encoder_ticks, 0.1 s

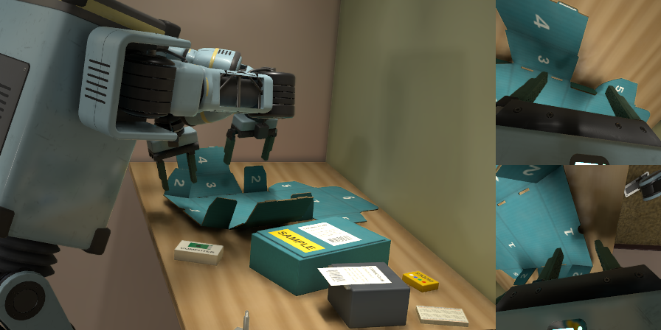R joints 103 -2 -102 103 69 -86 34, 363 77 884, 22 -4 -98, -93 28 -22, 60. L joints 106 9 -101 52 83 -87 -51, 622 140 896, 2 25 -97, 99 -10 0, 110. Torso joints 455. Base. Camera -708 -1408 1444, 63 73 -27, 77 -64 7
3223,2028,887,3221,2830,1068,2439,60,3255,2148,894,2642,2988,1059,1471,110,455,0,0,2048

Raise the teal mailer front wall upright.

3210,1998,853,3184,2797,1098,2363,60,3214,2118,862,2585,2983,1114,1438,110,455,0,0,2048
